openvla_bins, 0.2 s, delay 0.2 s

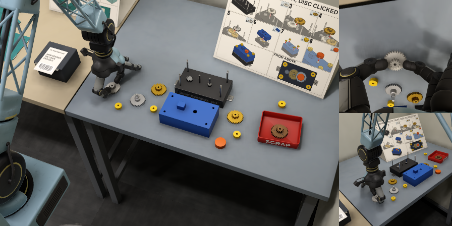R -203 -94 1679, 6 59 80, 54 -69 47, 32, tips 0 -29 158, 30 125 157, 0 26 160, -30 119 162. Base. Camera 1291, -6 -59 -80

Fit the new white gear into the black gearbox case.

128 128 127 128 128 128 37 128 128 128 128 128 128 128 127 128 128 128 128 128 128 128
